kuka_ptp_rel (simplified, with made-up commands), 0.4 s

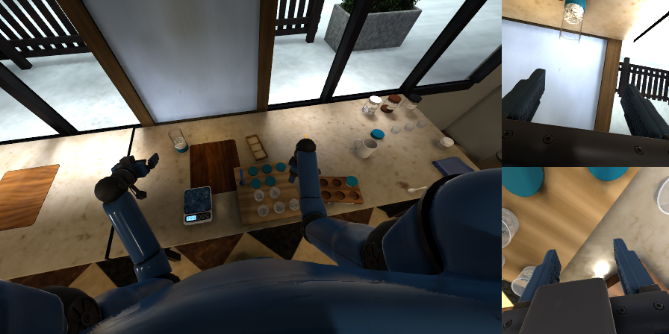R joints 13 15 84 -1 -99 -58, 515 -316 91, 0 -1 -100, 71 -71 0, 68. L joints 20 1 123 18 -69 -18, 576 330 312, 85 0 -53, 0 100 0, 94. Torso joints 741. Base. Head -10 57. Camera 99 -12 894, 53 -10 -84, -18 -98 0

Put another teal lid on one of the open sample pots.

R: PTP_REL {A1 -11.40, A2 1.41, A3 -2.45, A4 0.02, A5 1.01, A6 11.40}
